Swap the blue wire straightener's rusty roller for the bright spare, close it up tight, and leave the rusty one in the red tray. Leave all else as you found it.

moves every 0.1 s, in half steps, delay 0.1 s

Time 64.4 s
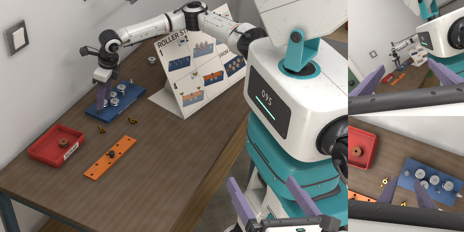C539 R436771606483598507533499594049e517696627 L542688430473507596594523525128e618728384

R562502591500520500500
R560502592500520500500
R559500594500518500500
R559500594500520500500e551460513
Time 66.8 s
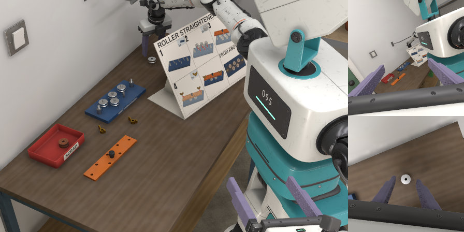C539 R474778697488597519585500552061e532686634 L542688430473507596594523525128e618728384

R502544499
R500532500
R500518500
hold
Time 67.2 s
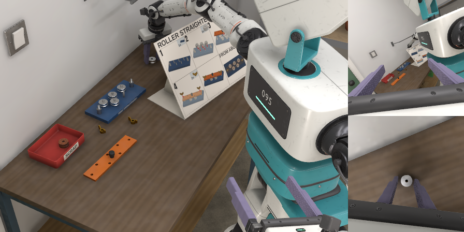C539 R474787697488597519585500552047e528691632 L542688430473507596594523525128e618728384

R500502500
R500500500500500500460
R500500500500500500460
R500500500500500500460
hold
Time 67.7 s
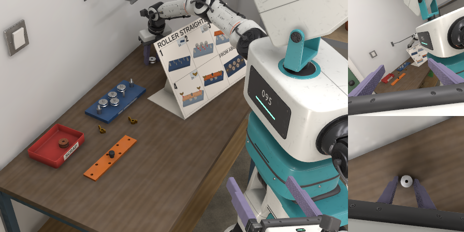C539 R474788697488597519585500552046e527692632 L542688430473507596594523525128e618728384

R500500500500500500464
hold
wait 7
R500476500
R499450498
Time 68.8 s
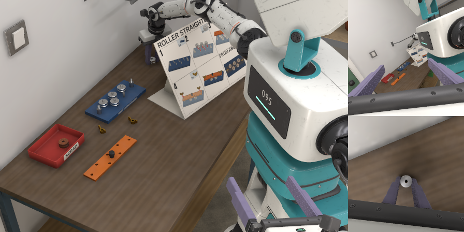C539 R474788697488597519585500552033e527692632 L542688430473507596594523525128e618728384

R497432487500498500500
R491428469500496500500
R480448442500490500500e546464512
R471478418498484501500
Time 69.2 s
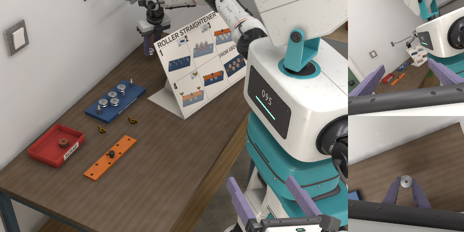C539 R473774692488597520584499554033e535683635 L542688430473507596594523525128e618728384

R465496408498480501500
R467500406498480501500
R467500404499482498500
R467500404499482498500
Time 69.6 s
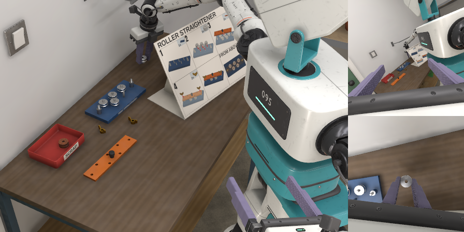C539 R464772670485597518574500567033e540678636 L542688430473507596594523525128e618728384

R465502405497482500500
R465500405498482501500
R465500405500482500500
R465500405500480500500
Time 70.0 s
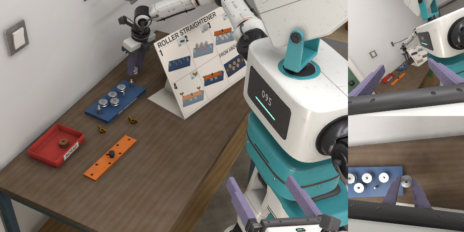C539 R458772652483597515566500575033e539678635 L542688430473507596594523525128e618728384

R468500408498482501500
R471500416498484501500
R479510438500488500500
R486518463499492498500
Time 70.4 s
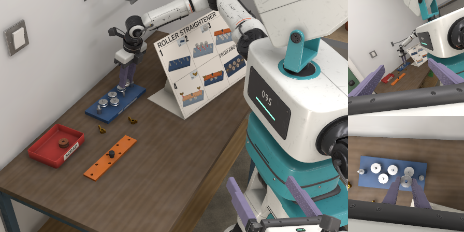C539 R451773633481597513555500583033e535682635 L542688430473507596594523525128e618728384

R494514482
hold
hold
hold
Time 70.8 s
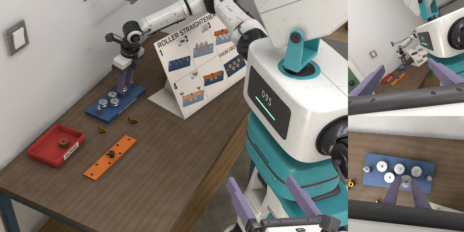C539 R450775629481597512553500584033e532684634 L542688430473507596594523525128e618728384

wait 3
R501502502
R502506503
R501510502
R500510500
R500510500
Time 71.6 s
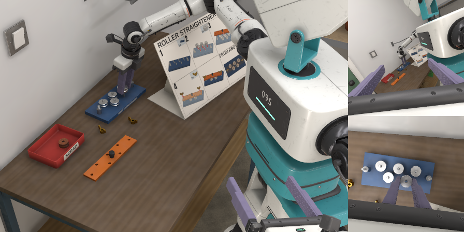C539 R450776630481597512554500584033e532684634 L542688430473507596594523525128e618728384

R500510500
R500510500
R500512500
R500512500
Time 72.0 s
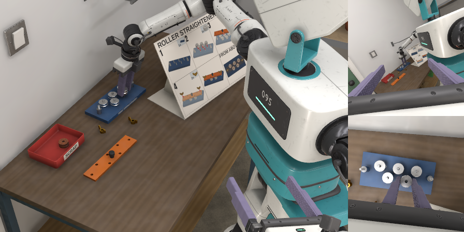C539 R450779630481597512553500584033e531685634 L542688430473507596594523525128e618728384

R500510500
R500510500
R500510500
R500510500
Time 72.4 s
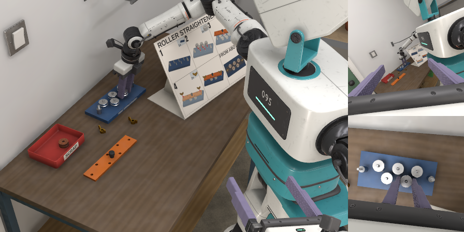C539 R450781630481597512553500584033e530686633 L542688430473507596594523525128e618728384

R500510500
R500508500
hold
hold
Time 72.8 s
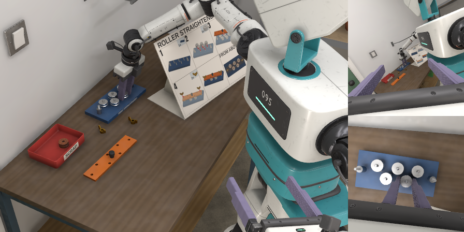C539 R450784630481597512554500584033e530686633 L542688430473507596594523525128e618728384

R500500500500500500510
R500500500500500500509
hold
hold
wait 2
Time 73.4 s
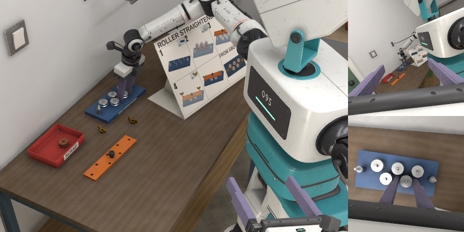C539 R450784630481597512554500584042e530686633 L542688430473507596594523525128e618728384

R500494500
R500470500
R499448493
R498444466502500503500
R497454436504500505500
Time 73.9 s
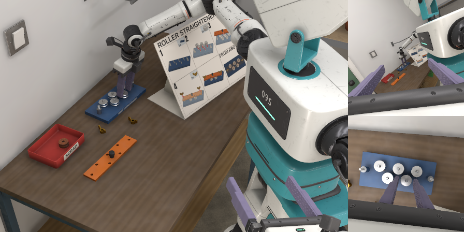C539 R450778629481597512554500584042e532684634 L542688430473507596594523525128e618728384

R496474414504500505500
R495492400504500505500
R494500393505500506500
R494500393503500508500
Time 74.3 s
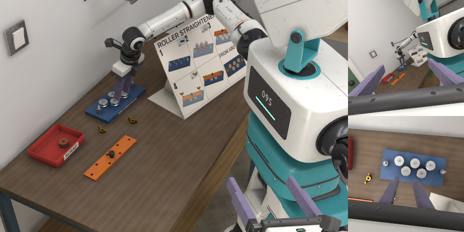C539 R449771609476596515554500584042e527688632 L542688430473507596594523525128e618728384

R494500393503500508500
R494500393505500506500e445542469
R492500394503500508500e439540459
R492500394503500508500e436540451
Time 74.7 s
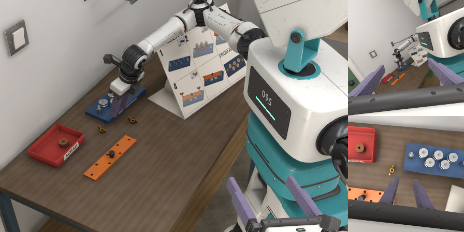C539 R448771588472594518554500584042e519695628 L542688430473507596594523525128e618728384

R497502393504500505500e435544444
R494498393505498506500e436544436
R495500397505500506500e441544429
R495506407503500508497
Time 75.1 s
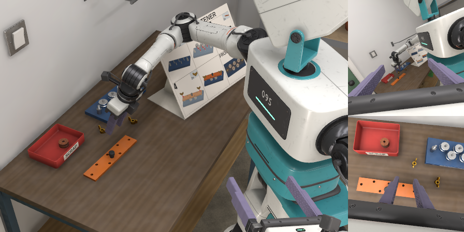C539 R446771565467592521553500585042e505704616 L542688430473507596594523525128e618728384

R496520437
R499530470501500502497
R500520490
hold
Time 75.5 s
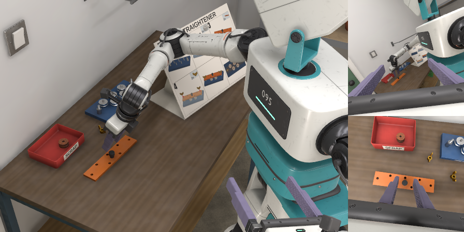C539 R445774550464590523554500584039e498711604 L542688429473507596594523525128e618728384

hold
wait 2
R500502500
hold
hold
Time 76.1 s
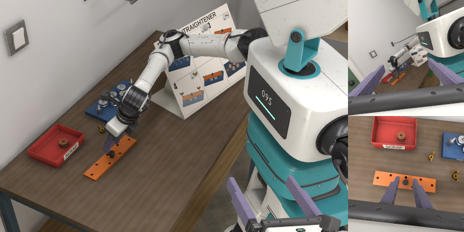C539 R445775550464590523554500584039e498712604 L542688430473507596594523525128e618728384

R500502500500500500497
R500520500
R502540499
R500546500500500500496
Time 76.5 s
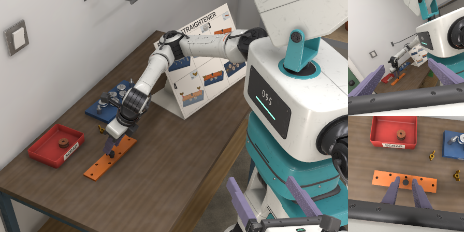C539 R445778550464590523554500584036e498712604 L542688430473507596594523525128e618728384

R500538500
R500522500
R500508500
R500502500
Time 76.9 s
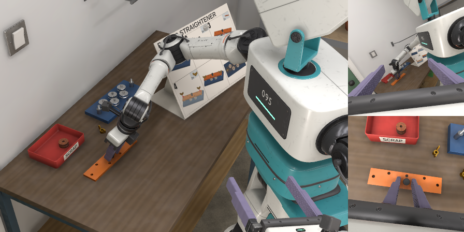C539 R445785550464590523554500584032e498715603 L542688430473507596594523525128e618728384

hold
R500500500498500501468
hold
R500500500500500500500
hold
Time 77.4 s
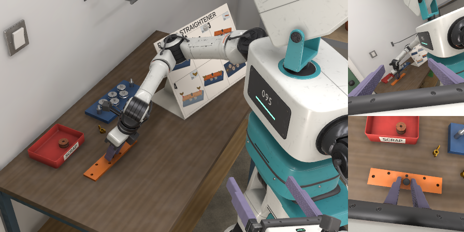C539 R445785550464590523554500584020e499715603 L542688430473507596594523525128e618728384

hold
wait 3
R500474500
R500446503
R498426520
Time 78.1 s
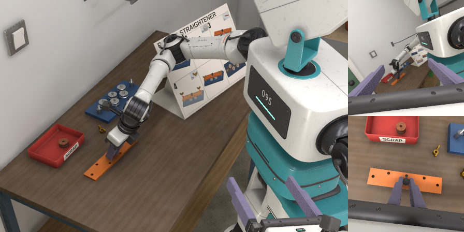C539 R445784550464590523554500584019e498715603 L542688430473507596594523525128e618728384

R498424542
R497450571
R496482595
R496498608
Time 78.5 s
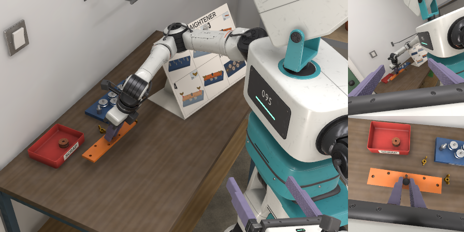C539 R445770559464590523554500584019e502707611 L542688429473507596594523525128e618728384

R496498608
R496498608
R497500609
R496500608
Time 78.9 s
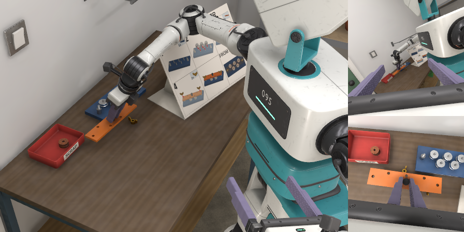C539 R444770582464591522554500584019e515698625 L542688430473507596594523525128e618728384

R496500608
R496498608
R496498605
R498500594
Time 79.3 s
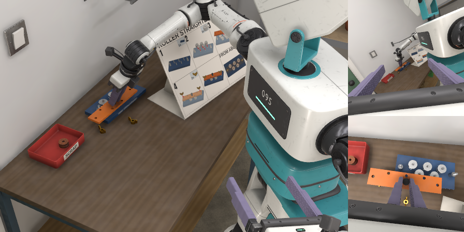C539 R443770609464591522554500584019e529686633 L542688430473507596594523525128e618728384

R498500578
R499498557
R499498537
R499498518
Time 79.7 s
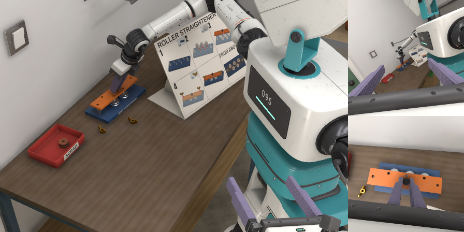C539 R443770623464591522554500584019e533683634 L542688430473507596594523525128e618728384

hold
hold
hold
hold
R502502499
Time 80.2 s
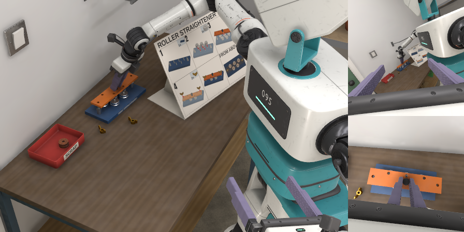C539 R443770626464590523554500584019e533682634 L542688430473507596594523525128e618728384

R503506500
R501508502
R500508500
R499510498
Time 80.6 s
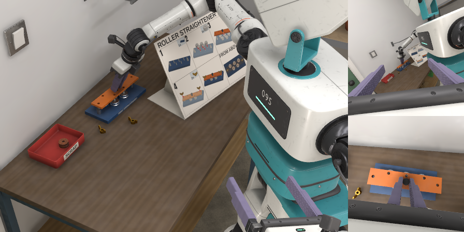C539 R443772626464590523554500584019e533683634 L542688430473507596594523525128e618728384

R500510500
R500510500
R500510500
R500510500
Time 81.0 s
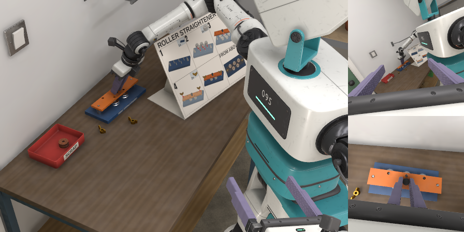C539 R443774626464590523554500584019e532683634 L542688430473507596594523525128e618728384

R502508499
hold
hold
R500500500
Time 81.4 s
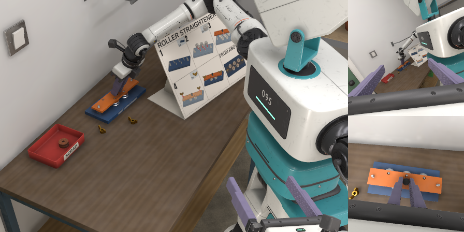C539 R443776626464590523554500584019e532684634 L542688430473507596594523525128e618728384

hold
R500502500500500500513
R500500500
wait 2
R500494500
R500472500
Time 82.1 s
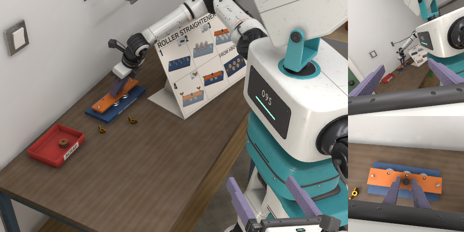C539 R443776626464590523554500584032e532684634 L542688430473507596594523525128e618728384

R499452496502494499500e515494506
R496460482513468494500
R492480468525440490500
R489494460531426488500
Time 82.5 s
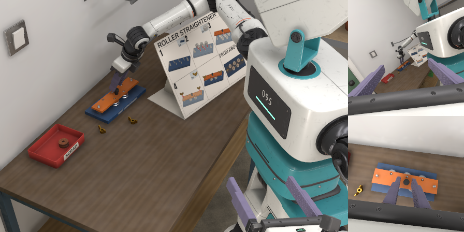C539 R443768624463590523545496589032e534683634 L542688430473507596594523525128e618728384

R488496456531422488503
R490498455533420487500
R488498456533420487500
R487498454533420487500
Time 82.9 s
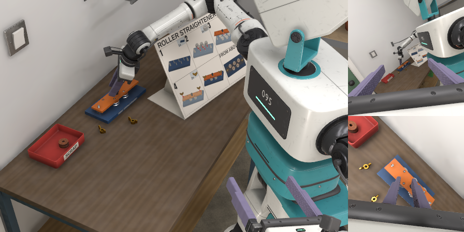C539 R440767615458588522488471595032e531684634 L542688430473507596594523525128e618728384

R490498455533420487500
R491498456533420487500
R491500456533420487500
R490498455533420487500
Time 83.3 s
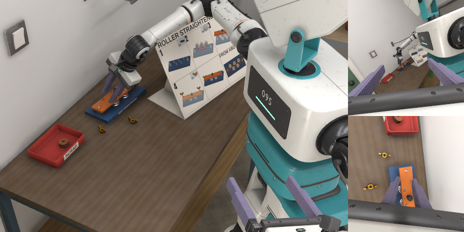C539 R438767605455588518435455561035e528687633 L542688430473507596594523525128e618728384

R490498452531420488503
R491498453533420487500
R491498456533420487500
R491500456533420487500
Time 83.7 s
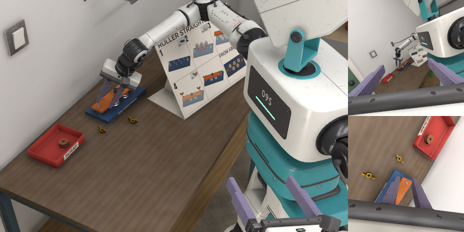C539 R436766595455589512411455500035e524690631 L542688430473507596594523525128e618728384

R493504459531422488500
R493512462527430489500
R494522469523446490500
R496534482513470494500
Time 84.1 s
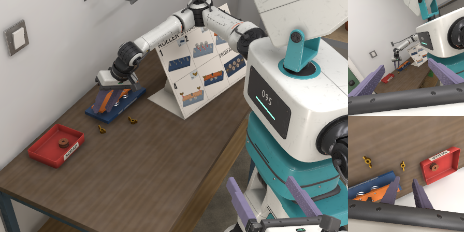C539 R434767586458590508424470442038e519695628 L542688430473507596594523525128e618728384

R499540493
R502526499
hold
hold
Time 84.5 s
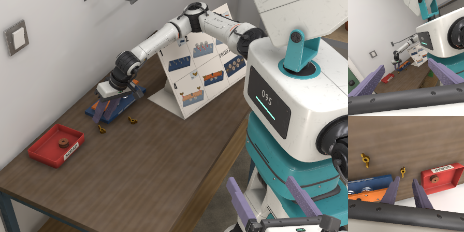C539 R434774583459591508432475431038e517698626 L542688430473507596594523525128e618728384

R501508502499500493500e491498495
R498516501499500486497
R497522500495498478500
R500528500494498474500
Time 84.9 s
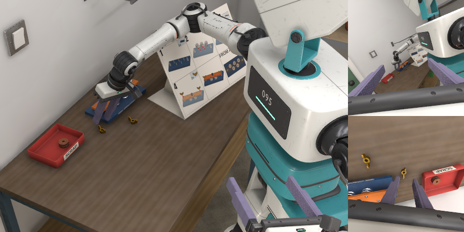C539 R433776584464593507431479431038e515698625 L542688430473507596594523525128e618728384

R500530500495500471500
R500530497495500468495
R500528497495498471500
R502526499496498475500
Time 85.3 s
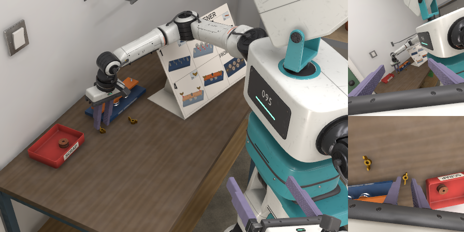C539 R433783583488599502428493431030e506705616 L542688430473507596594523525128e618728384

R502524499496500482500
R500522500500500490500
R500514500
R500506500500500500497
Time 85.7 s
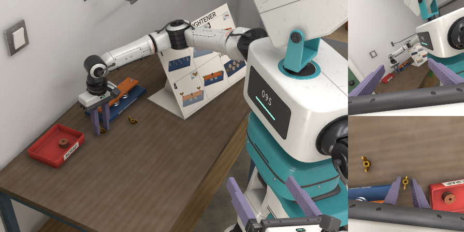C539 R434788583500600500428500431030e502707612 L542688430473507596594523525128e618728384

R500502500500500500497
R498500501
hold
R500500500500500500471
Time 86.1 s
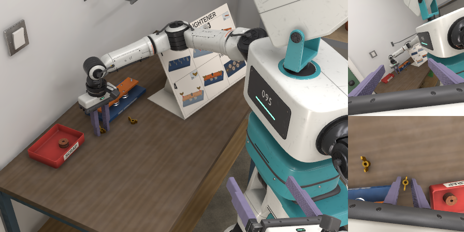C539 R434789583500600500428500431029e502707611 L542688430473507596594523525128e618728384

hold
hold
hold
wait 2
R500480500
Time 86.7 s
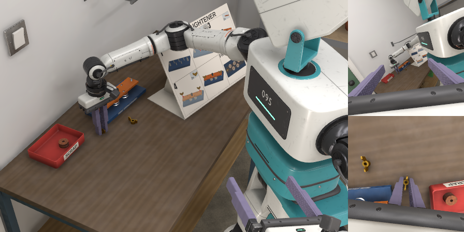C539 R434789583500600500428500431016e502707611 L542688430473507596594523525128e618728384

R500458503
R498438507
R497432515
R492448542500502500500
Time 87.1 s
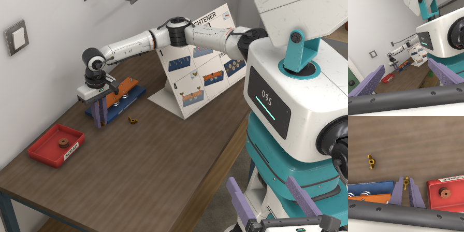C539 R433779584500600500428500431016e502705613 L542688430473507596594523525128e618728384

R487470567500504500500
R483488575500504500500
R485498568500504500500
R490502551
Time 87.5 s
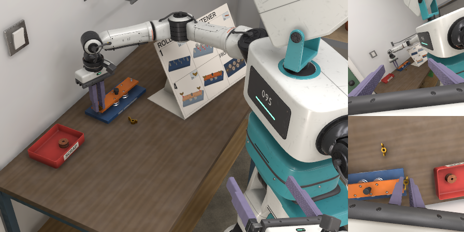C539 R431773598500600499426500432016e504701615 L542688430473507596594523525128e618728384

R491500537501502502500
R495500519
hold
hold
